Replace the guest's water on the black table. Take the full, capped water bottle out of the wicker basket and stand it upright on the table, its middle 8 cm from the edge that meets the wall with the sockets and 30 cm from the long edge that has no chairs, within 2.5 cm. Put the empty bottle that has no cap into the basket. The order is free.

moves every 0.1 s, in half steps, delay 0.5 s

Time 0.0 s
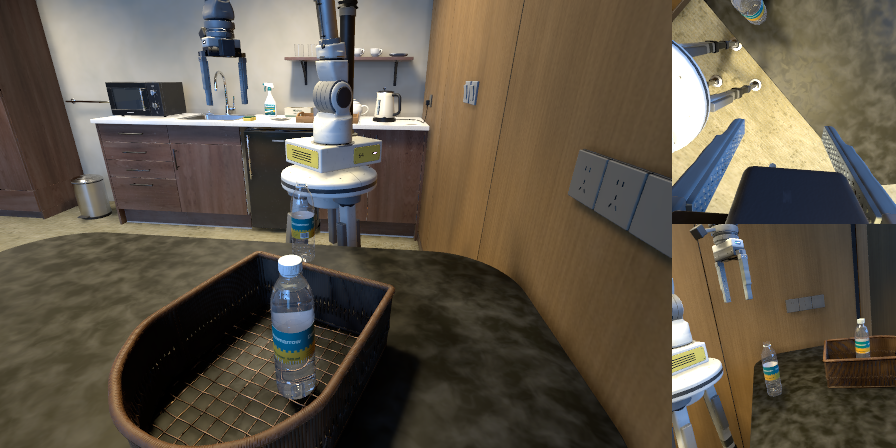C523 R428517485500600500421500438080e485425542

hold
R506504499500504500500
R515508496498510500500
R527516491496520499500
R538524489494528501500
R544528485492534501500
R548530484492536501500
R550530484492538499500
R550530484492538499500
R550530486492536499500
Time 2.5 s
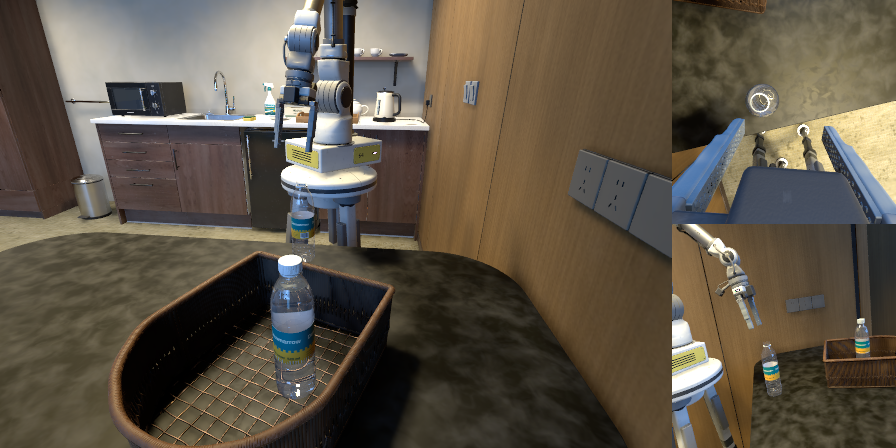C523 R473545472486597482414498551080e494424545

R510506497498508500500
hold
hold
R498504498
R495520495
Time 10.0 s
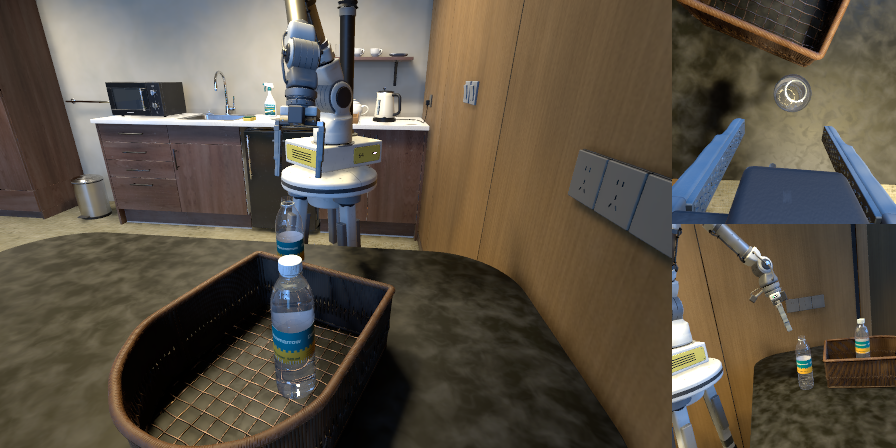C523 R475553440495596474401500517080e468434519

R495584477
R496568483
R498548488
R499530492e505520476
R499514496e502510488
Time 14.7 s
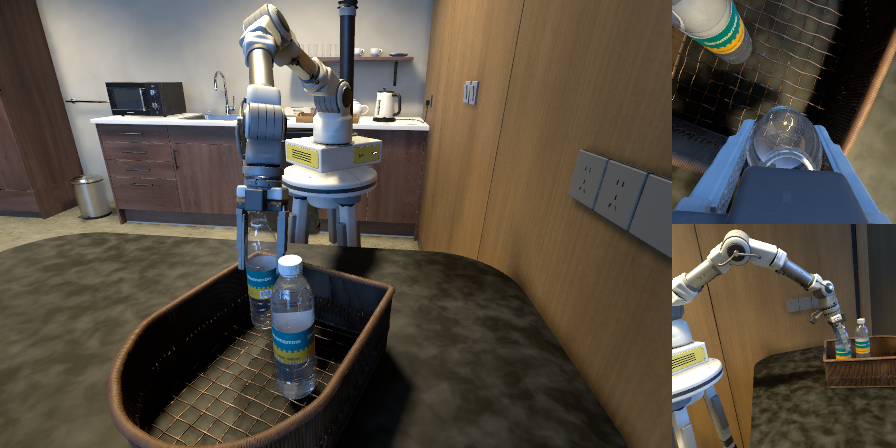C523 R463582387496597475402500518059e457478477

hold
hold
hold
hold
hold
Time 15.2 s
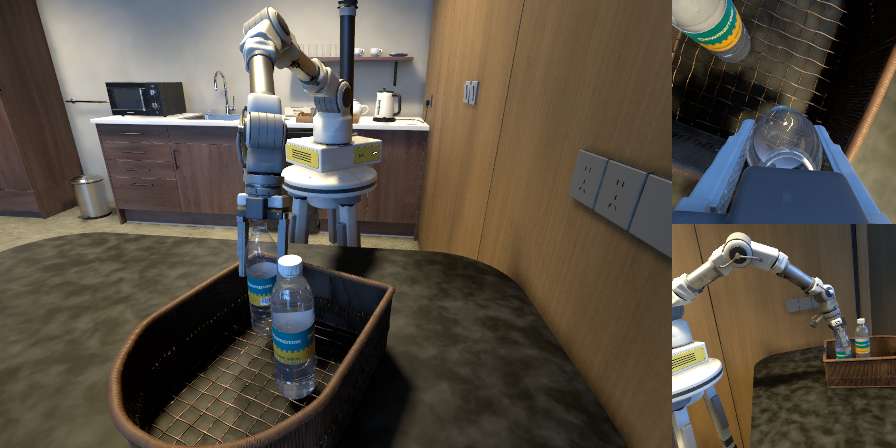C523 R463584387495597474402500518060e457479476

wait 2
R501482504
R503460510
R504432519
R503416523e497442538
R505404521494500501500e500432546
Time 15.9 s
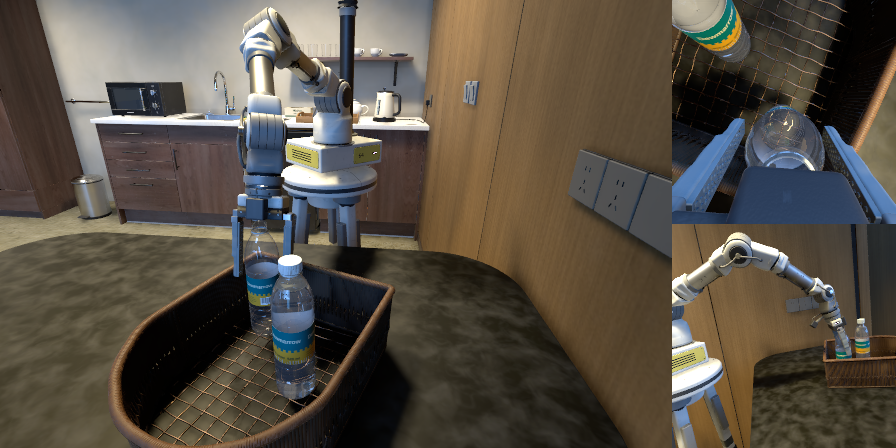C523 R463585387495597474402500518080e457479476

R513402512486500502500e508426551
R532416486475498505500e525436538
R550442456469498506500e545458514
R562472437467496506500e560480491
R563492433467496506500e567492478
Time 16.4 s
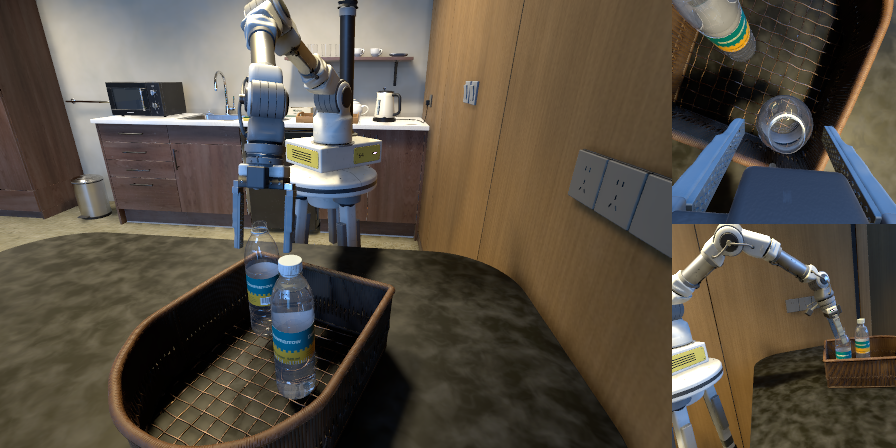C523 R464567392495596472402500518080e457466484

R554506442471498504500e570500475
R544510453475498503500e570502477
R530510468483500504500e559504481
R519508478488500502500
R507504489
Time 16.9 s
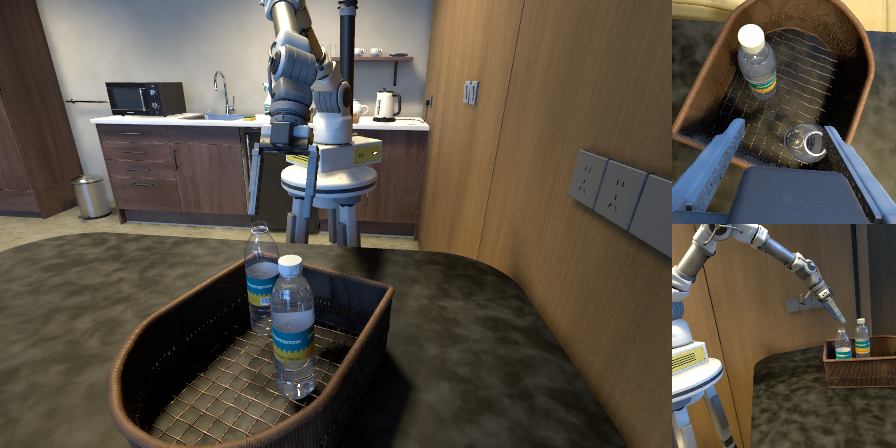C523 R476554381492585448401500516080e469456486

R502502498
R500500500
hold
R498502498
R496514485
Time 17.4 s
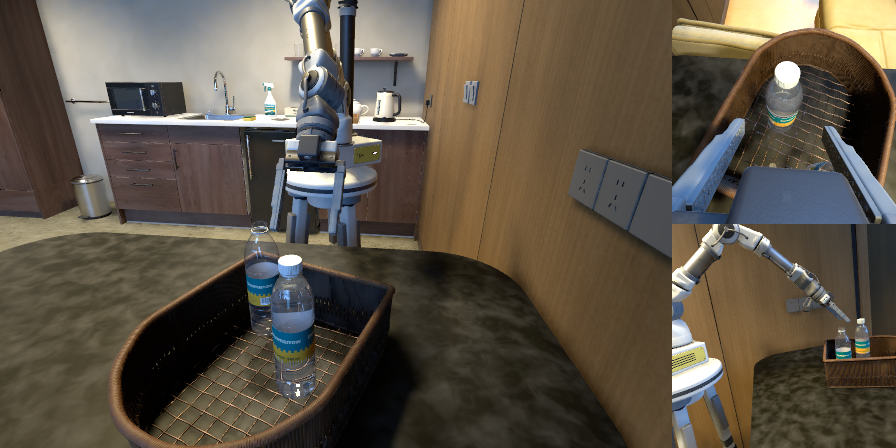C523 R484556373490577437401500515080e482457482

R494528469
R492548449
R491562432
R487574428
R489576430
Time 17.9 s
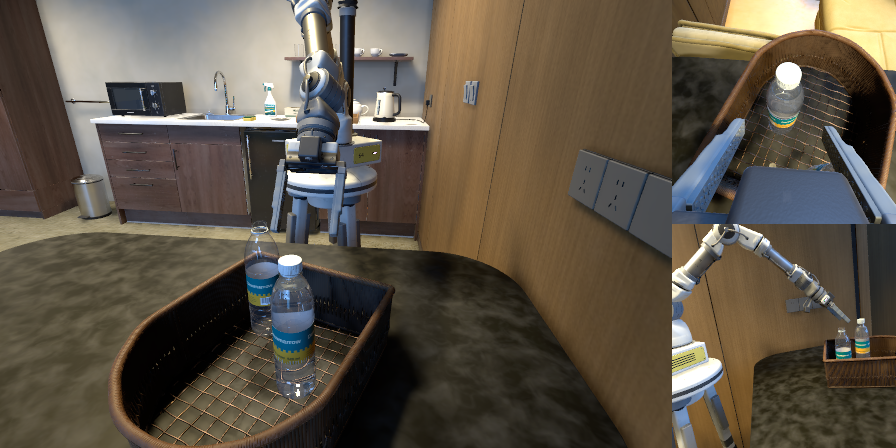C523 R484557372490577436401500515080e482458481

R491568442
R492556453
R494538467
R497524477
R500510488
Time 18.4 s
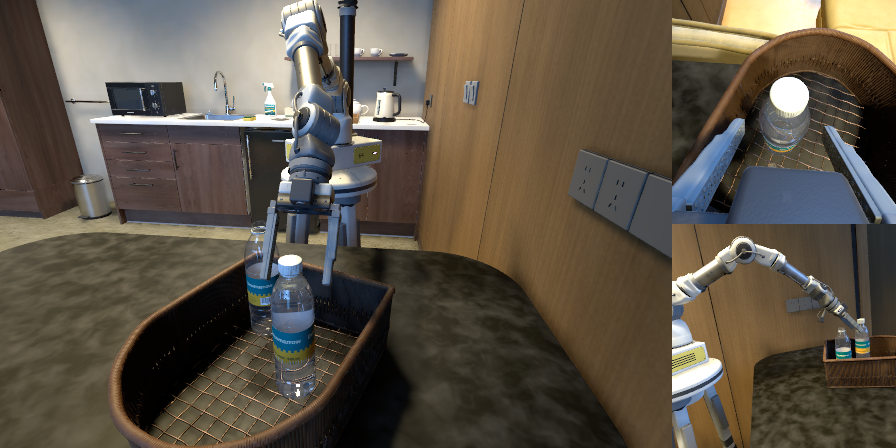C523 R481575354490577437401500516080e478480469

hold
hold
R500500500500500500475
R500500500
hold
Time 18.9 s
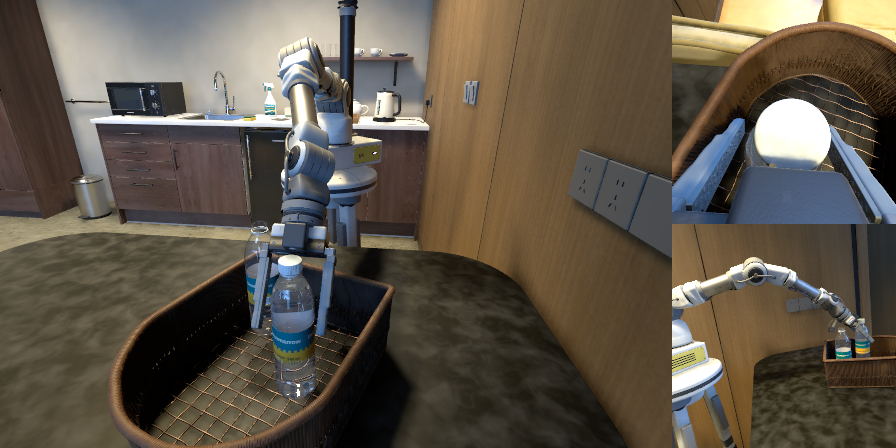C523 R480583348490577437401500515080e477495464

hold
hold
hold
R502480502500500500496
R503458506
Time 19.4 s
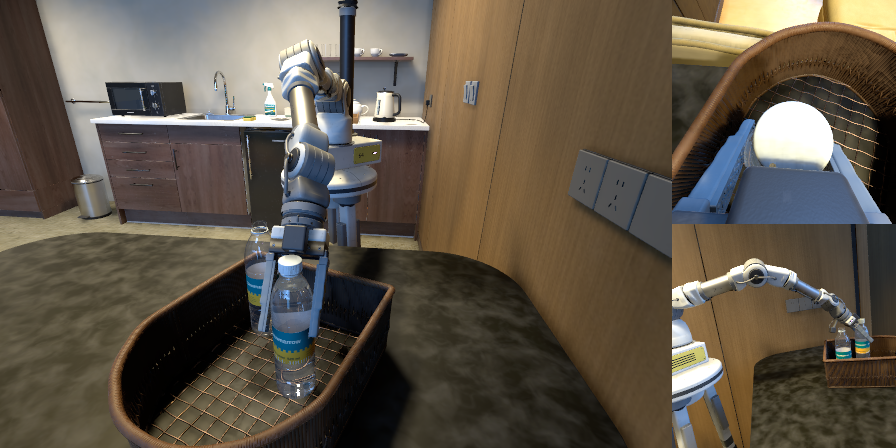C523 R480583348490577437401500515058e477495464

R508424513498496500500e488440519
R517406526500494500500e484422528
R527400540500492500500e489408537
R538404549500490500500e494404544
R544406552500488500500e498410548
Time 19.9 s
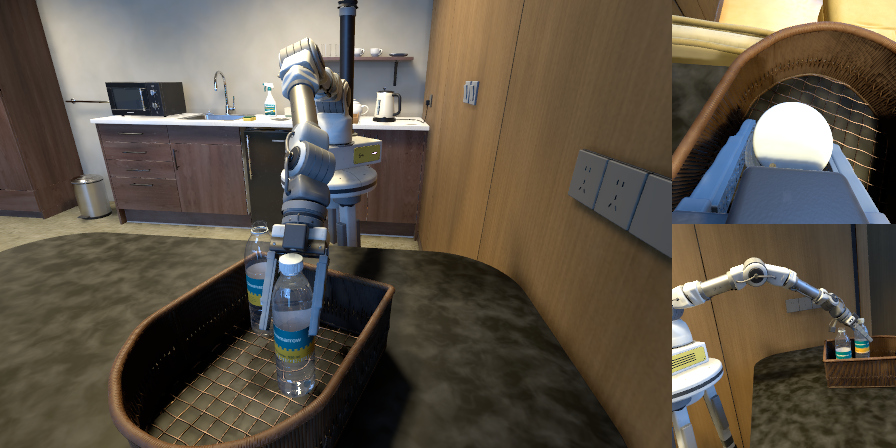C523 R480580348490577437401500515058e477492465

R550408551500488500500e500420548
R564418549500486500500
R575432544500486500500
R592456540500484500500
R608476536500480500500
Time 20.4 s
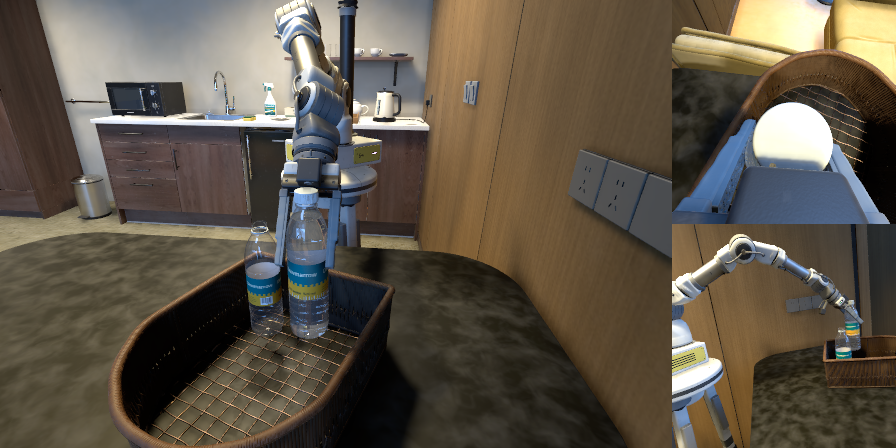C523 R488556359495577436400500508058e475469474

R611492530500480500500
R613496529500480500500e532492500
R614498527500480500500
R612504526500482500500
R608516526500482500500
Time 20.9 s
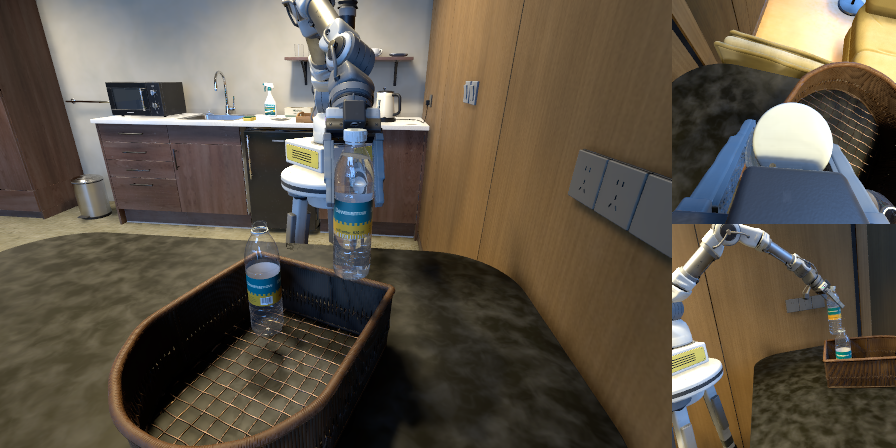C523 R512542371505577436400500492058e480456483

R605528530500482498500
R599540531502482498500
R597548533502484500500e546520484
R592552534500484502500e552522487
R592554536500482500500e558522489
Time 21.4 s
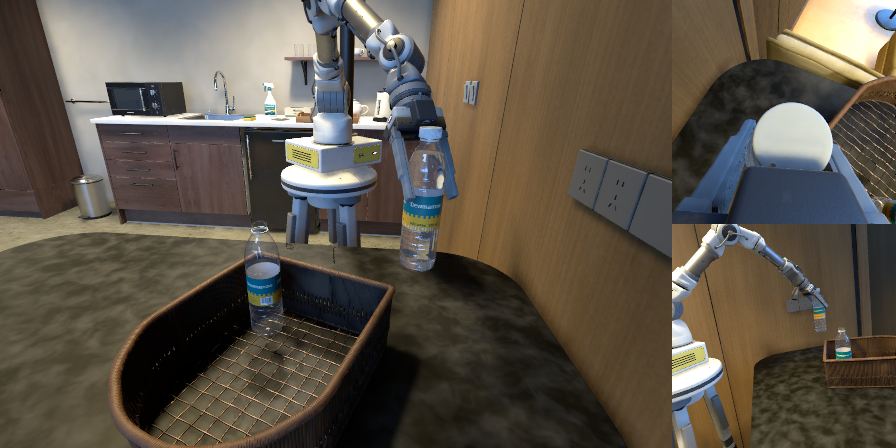C523 R541545377516576437403500475058e491455482

R590554538500482500500e562524492
R590554538500484500500e563526494
R584556539500486500500
R574556536502488500500
R553556527502490500500
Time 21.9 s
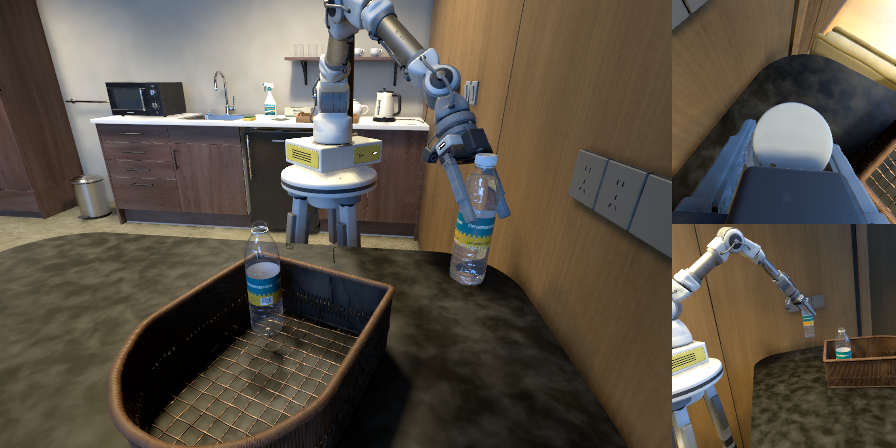C523 R563557385525577440408500462058e505460479

R534552516500492500500
R517540510e549518508
R507526507
R499514504
hold
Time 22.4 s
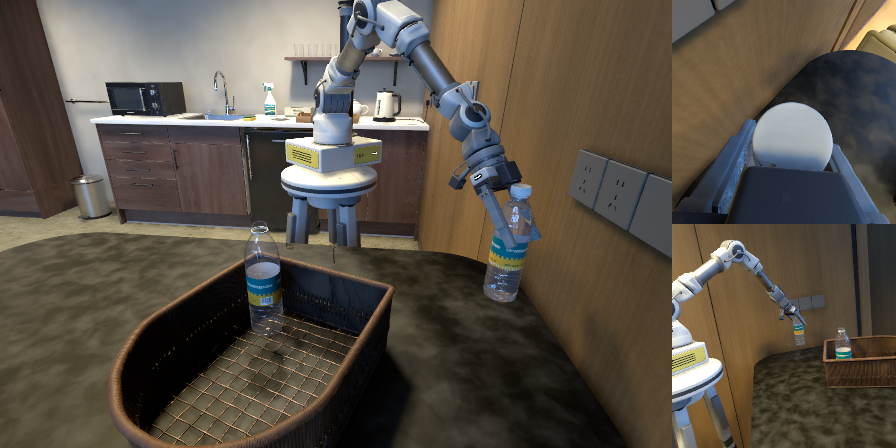C523 R584572393532577444413500451058e522468478

hold
hold
hold
hold
hold
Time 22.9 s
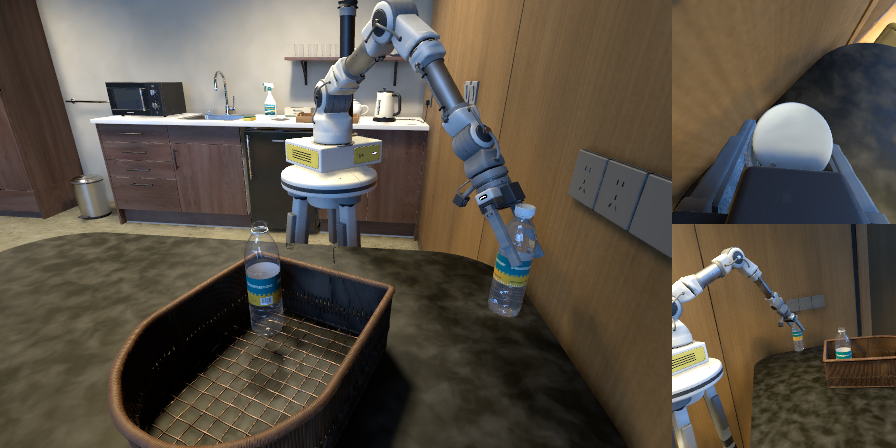C523 R587579394533577445414500449058e530471480

R498496502
hold
R498498504
hold
hold
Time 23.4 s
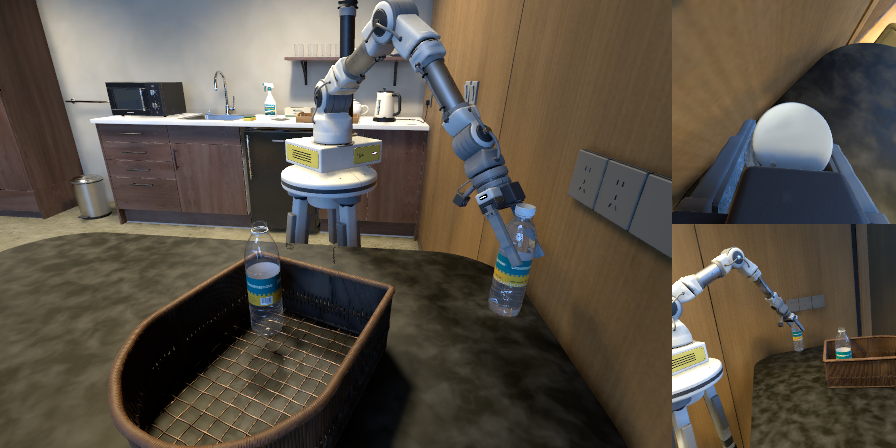C523 R586579394533577445414500449058e530471480

R498512502e486510486
R498524502
R498528502
R500518502
R500508502
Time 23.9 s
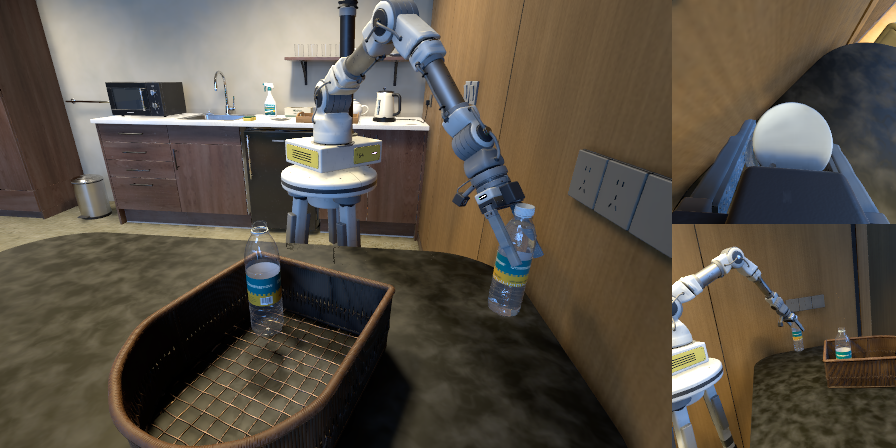C523 R586579395533577445414500449058e530471480

hold
hold
R500502502500500500522
hold
hold
